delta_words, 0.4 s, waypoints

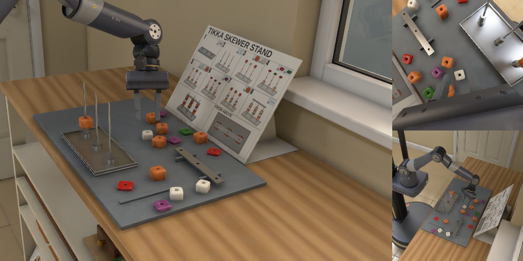R -100 506 1178, 8 91 -40, -98 -1 -21, 40. Base. Camera 585, 2 42 91, 100 -6 0

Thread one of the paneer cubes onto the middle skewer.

R down 42 away 1 tipaway 0 B500500500
